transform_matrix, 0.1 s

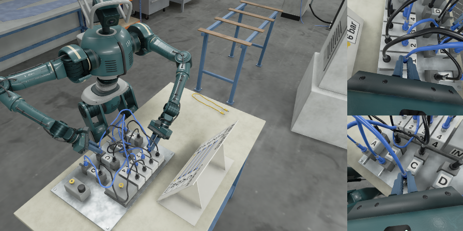R 334 -326 84, 40 55 -73, 81 -59 0, 11. L 503 -143 92, 0 -65 -76, -100 -2 1, 11. Base. Camera 1102 -728 1038, -47 58 -66, 74 67 6
right matrix: 0.431 0.807 0.404 0.334 0.592 -0.590 0.548 -0.326 0.681 0.003 -0.732 0.084; gripper: 0.011
left matrix: 0.021 -1.000 0.005 0.503 -0.760 -0.019 -0.650 -0.143 0.649 0.010 -0.760 0.092; gripper: 0.011
base: 0.000 0.000 0.000

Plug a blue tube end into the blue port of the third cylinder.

right matrix: 0.431 0.807 0.404 0.333 0.592 -0.590 0.548 -0.328 0.681 0.003 -0.732 0.084; gripper: 0.026
left matrix: 0.021 -1.000 0.004 0.503 -0.761 -0.019 -0.649 -0.143 0.649 0.010 -0.761 0.093; gripper: 0.025
